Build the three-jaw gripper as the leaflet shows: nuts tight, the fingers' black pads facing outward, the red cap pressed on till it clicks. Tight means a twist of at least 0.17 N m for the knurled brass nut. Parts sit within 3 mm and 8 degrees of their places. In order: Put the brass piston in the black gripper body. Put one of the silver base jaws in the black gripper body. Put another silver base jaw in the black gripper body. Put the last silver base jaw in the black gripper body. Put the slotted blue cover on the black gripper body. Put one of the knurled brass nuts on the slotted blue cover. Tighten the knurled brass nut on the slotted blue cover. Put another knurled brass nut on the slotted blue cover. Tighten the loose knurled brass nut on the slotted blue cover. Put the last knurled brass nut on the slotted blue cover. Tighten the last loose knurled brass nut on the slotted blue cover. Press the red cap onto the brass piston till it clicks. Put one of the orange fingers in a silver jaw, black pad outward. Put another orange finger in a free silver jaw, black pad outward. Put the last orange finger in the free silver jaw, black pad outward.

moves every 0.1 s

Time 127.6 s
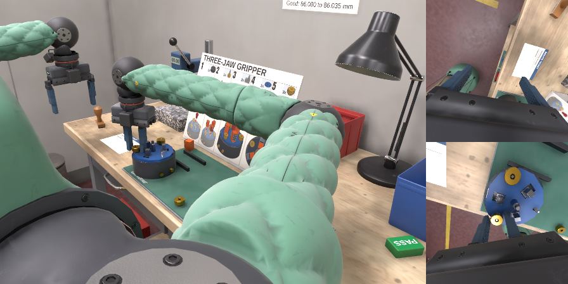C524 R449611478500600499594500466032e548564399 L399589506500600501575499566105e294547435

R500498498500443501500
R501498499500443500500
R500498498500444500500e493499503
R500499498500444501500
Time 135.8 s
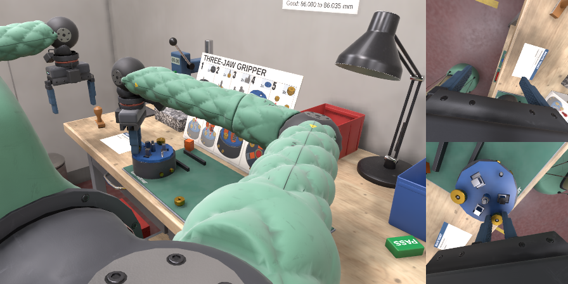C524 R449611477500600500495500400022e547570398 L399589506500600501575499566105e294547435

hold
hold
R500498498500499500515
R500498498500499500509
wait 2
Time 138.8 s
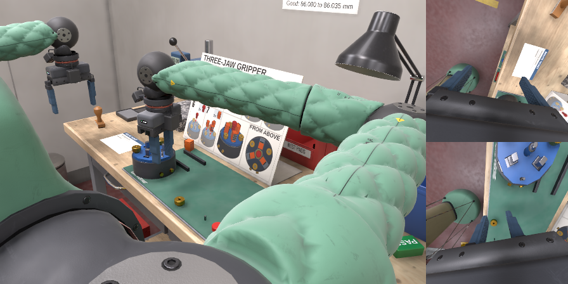C524 R472602447500600501546499589038e579560381 L399589506500600501575499566105e294547435

R512502484500461500500
R512502483500461500500
R513503482500460500500
R514504481500461499500
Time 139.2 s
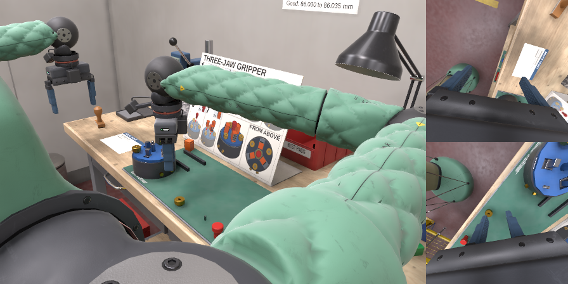C524 R477604441500600501491499600038e585560375 L399589506500600501575499566105e294547435

R514507481500462499500
R512512483500462500500
R510518486499466500500
R506524492499480500500
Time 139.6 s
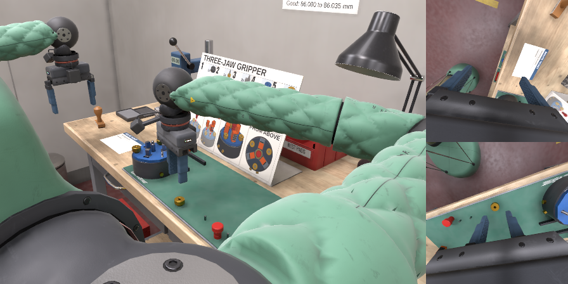C524 R482609434500600500442500582038e591562370 L399589506500600501575499566105e294547435

R502527497500493500500
R500521499
R500512498
R500506498
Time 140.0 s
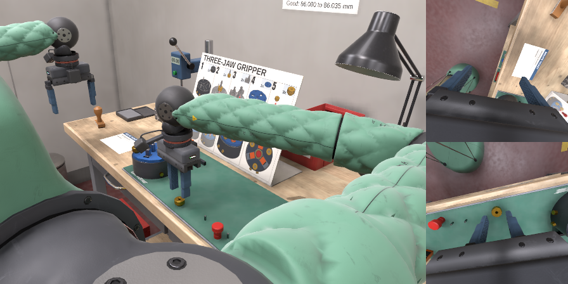C524 R482618434500600500437500578038e591567369 L399589506500600500575499566105e294547435

R500502498
hold
hold
hold
R500503499
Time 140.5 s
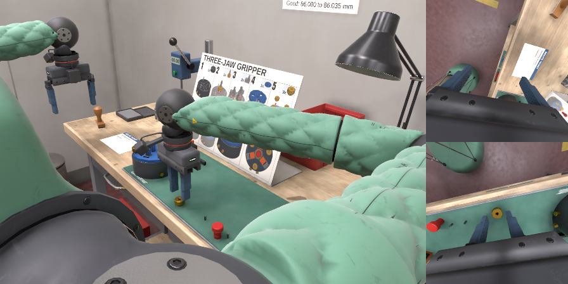C524 R482619433500600500437500578038e591567369 L399589506500600501575499566105e294547435

R499508499500501500500
R499511498
R500510498
R500508498
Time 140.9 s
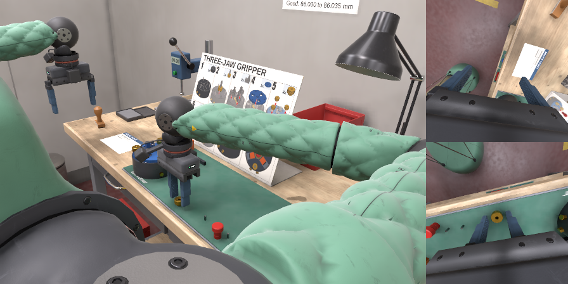C524 R482624433500600500438500578038e591569369 L399589506500600500575499566105e294547435

R500506498500500499462
hold
R500500499500500500500
hold
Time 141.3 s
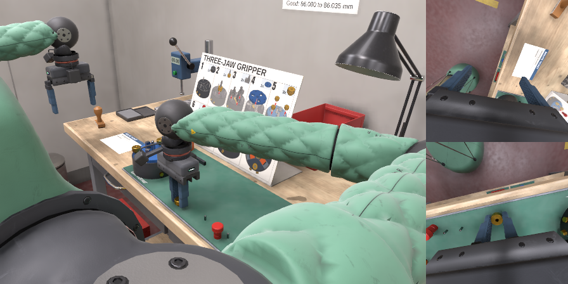C524 R482626433500600500438500578024e590570369 L399589506500600501575499566105e294547435

R500497499
R500488499
R499478501500497500500
R495470510500485500500
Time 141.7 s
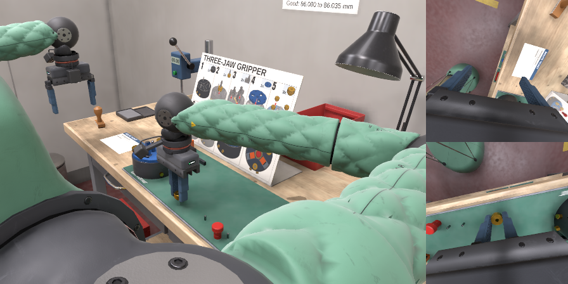C524 R482620434500600500435500576024e590568369 L399589506500600501575499566105e294547435

R491467521500473500500
R488470528500466500500
R487475531500464500500
R487480531500463500500
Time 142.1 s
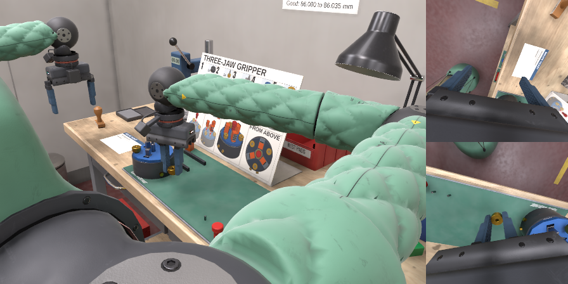C524 R477609447500600499407501536024e584559377 L399589506500600500575499566105e294547435

R488480531501462500500
R489482529501462500500
R488482530501462500500
R486483533500463500500
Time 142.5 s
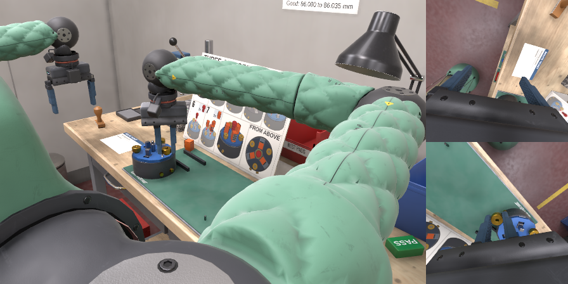C524 R473603458500600500401500489024e575554384 L399589506500600501575499566105e294547435

R486486533500467500500
R489498526501475500500
R493509517501483500500
R498514508501491500500
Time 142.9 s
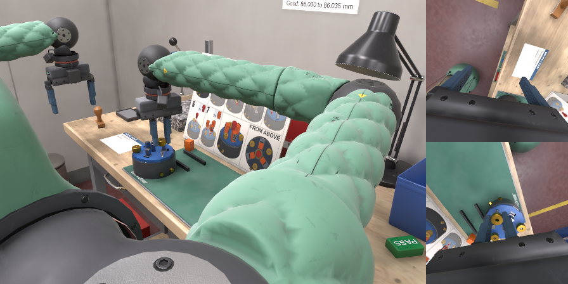C524 R468603470501600500412500452024e566552390 L399589506500600500575499566105e294547435

R500511501
R500506498
hold
hold
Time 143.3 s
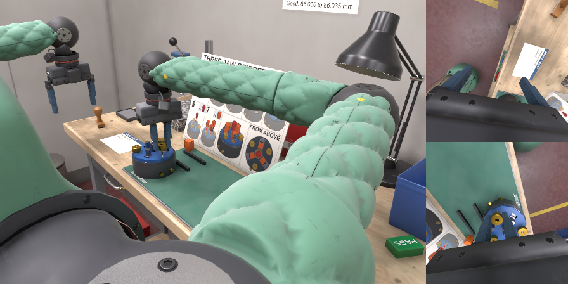C524 R468606470500600500413500451024e566554390 L399589506500600501575499566105e294547435

R500498499
hold
hold
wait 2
R500499498
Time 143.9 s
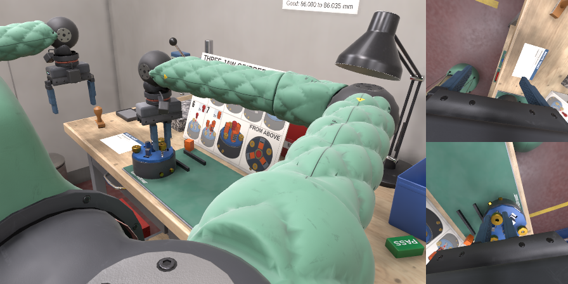C524 R468606471500600500413500451024e566554390 L399589506500600501575499566105e294547435

R500500498
R501501498500500501500
R501501498
R500502498
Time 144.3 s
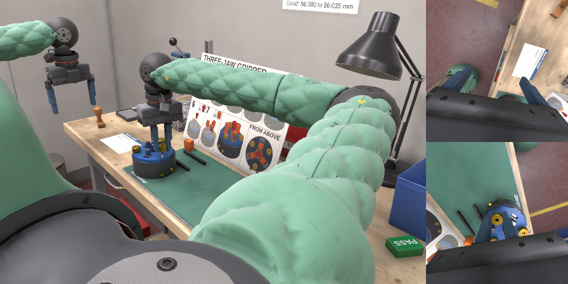C524 R468607470499600500413500451024e566555390 L399589506500600501575499566105e294547435

R500502498
R500502499
R500502499
R500503498
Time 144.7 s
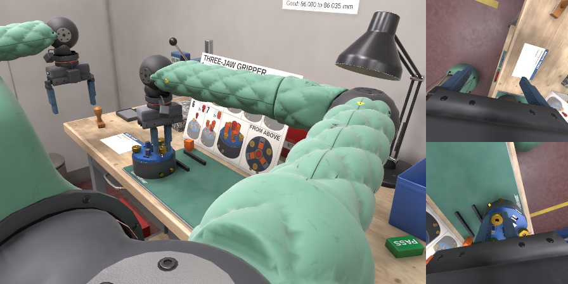C524 R468609470500600500413500451024e566556390 L399589506500600501575499566105e294547435

R500503498
R500502498
R500501499
hold
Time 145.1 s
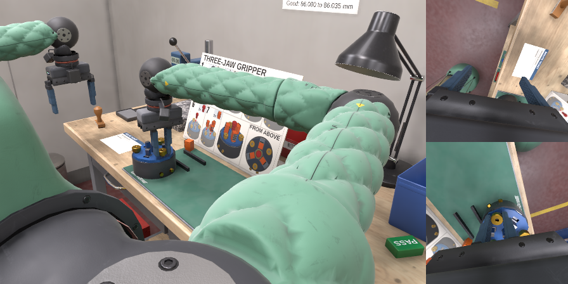C524 R468610470500600500413500451024e566557390 L399589506500600501575499566105e294547435

hold
R501499499500522500500
R501499499500545500500e494509503
R501499499500556500500
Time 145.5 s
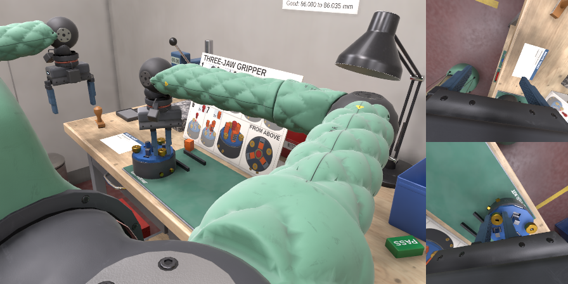C524 R468610470500600500401500489024e566557390 L399589506500600501575499566105e294547435

R501499499500557500500
R501499499500557500500
R501499499500556500500
R501499499500557500500
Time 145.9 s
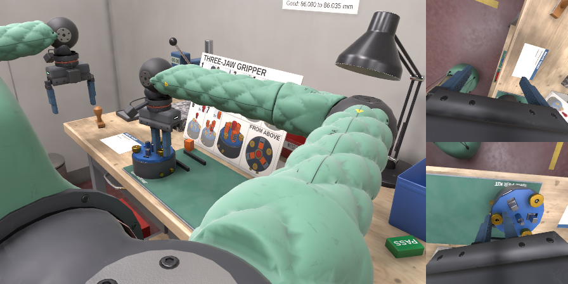C524 R468610470500600500424500565024e566559390 L399589506500600501575499566105e294547435

R501499499501556500500e495511502
R501499499501557499500
R501499499500558500500
R501499498500558500500
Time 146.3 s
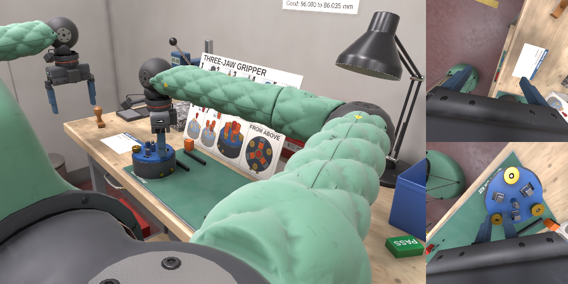C524 R468610470500600500484500599024e566562390 L399589506500600501575499566105e294547435

R501499498500557500500
R501499498500558499500e494511502
R501499498500558499500
R501499498500556500500
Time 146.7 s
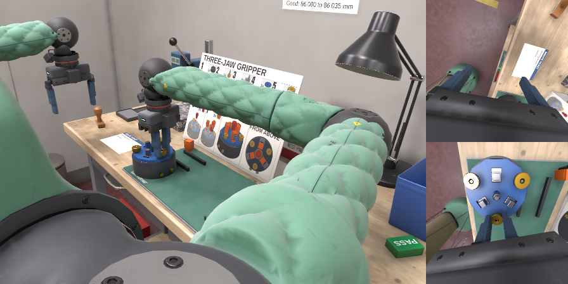C524 R468610470501600500561500579023e565565390 L399589506500600500575499566105e294547435

R501499498501557500500
R501499498500557500500
R501499498500557500500e491515503
R501499498500557499500
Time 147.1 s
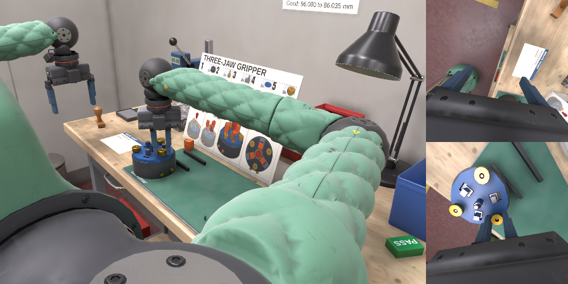C524 R468610470500600500600500500023e565569390 L399589506500600501575499566105e294547435

R501499498500557500500
R501499498500557500500
R501499498500557499500
R501499498500557499500
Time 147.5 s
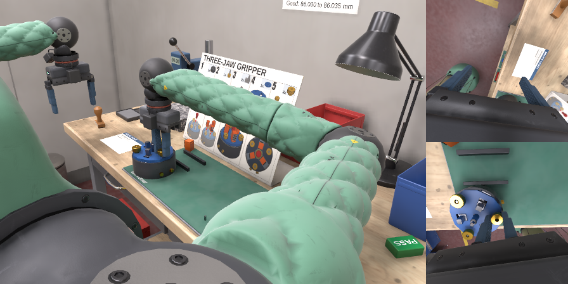C524 R468610470500600500576500435023e564573389 L399589506500600501575499566105e294547435

R500499498500557500500
R500499498500556500500e490517502
R501499498500556500514
R501499498500543500508
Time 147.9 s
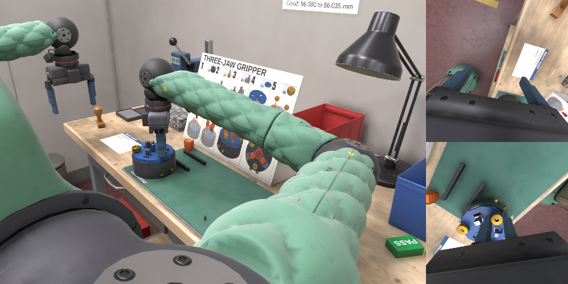C524 R468610470500600500504500400023e562579389 L399589506500600501575499566105e294547435

R501499498500520500500
hold
hold
R499499499500500500500
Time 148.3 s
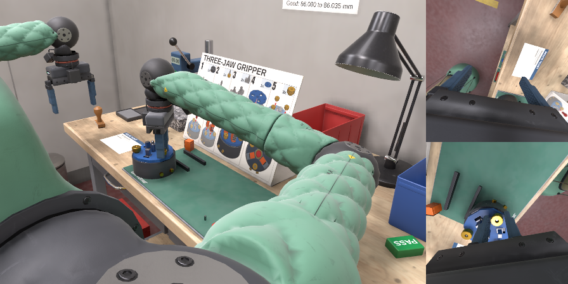C524 R468610470500600500486500401031e562580389 L399589506500600501575499566105e294547435

hold
R499498499500486500500
R500498498500463500500
R501498498500447500500
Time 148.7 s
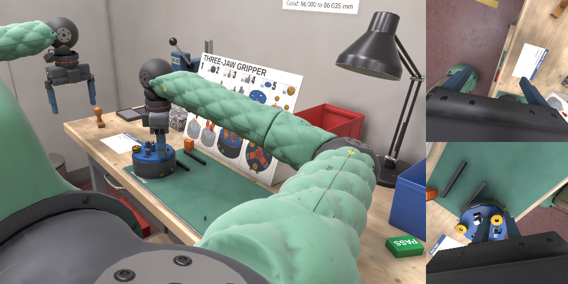C524 R468611470500600500519500402031e562579389 L399589506500600500575499566105e294547435

R501498499500442500500
R500498499500442500500e497489504
R500498499500443500500
R500497498500442500500
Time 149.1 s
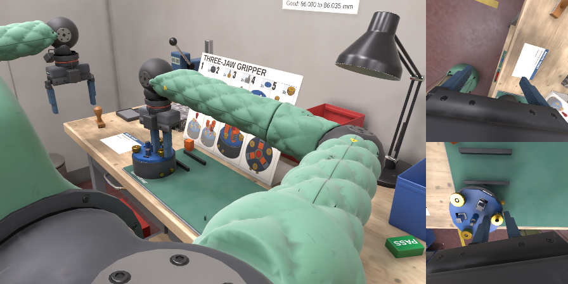C524 R468610470501600499585499448031e563573390 L399589506500600501575499566105e294547435

R501498498500442500500
R501498499500443500500
R501498499500442501500e497494503
R500498498500443501500
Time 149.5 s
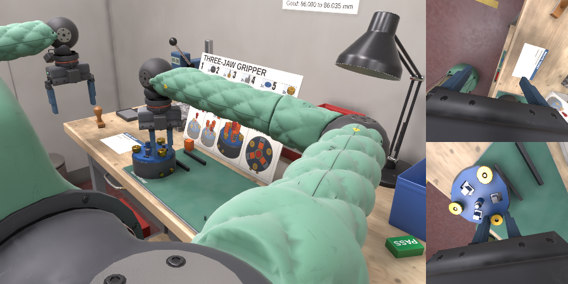C524 R468610470500600500596500528031e564568390 L399589506500600501575499566105e294547435

R500498498500442500500
R500497499500443500500
R500498499500442500500
R500499499500443500500e495499503
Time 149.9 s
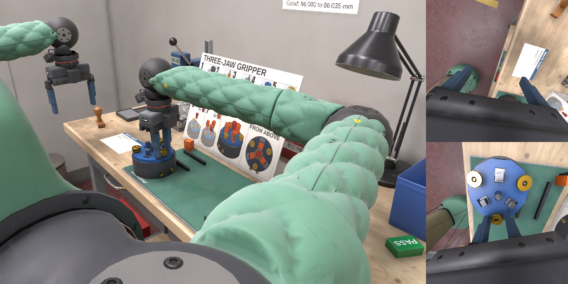C524 R468610470501600500546500589031e565564390 L399589506500600501575499566105e294547435

R500498498500442500500
R500498498500442500500
R501498499500442500500
R500498499500442500500
